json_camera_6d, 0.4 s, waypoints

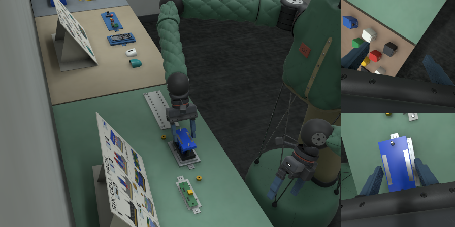R 53 90 1489, 12 95 27, -94 20 -27, 64. L 338 238 1152, -34 87 36, 77 4 63, 110. Base. Camera 1886, 2 -77 -64
{"right": {"position": [0.053, 0.090, 1.489], "rotation": [0.313, 0.224, -0.923, -0.942, 0.198, -0.271], "gripper": 0.064}, "left": {"position": [0.338, 0.238, 1.152], "rotation": [-0.535, -0.499, 0.682, 0.772, 0.039, 0.634], "gripper": 0.110}, "base": [0.000, 0.000, 0.000]}

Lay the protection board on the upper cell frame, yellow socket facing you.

{"right": {"position": [0.044, 0.035, 1.481], "rotation": [0.307, 0.225, -0.925, -0.943, 0.201, -0.264], "gripper": 0.064}, "left": {"position": [0.290, 0.226, 1.173], "rotation": [-0.208, -0.483, 0.851, 0.913, 0.215, 0.345], "gripper": 0.058}, "base": [0.000, 0.000, 0.000]}
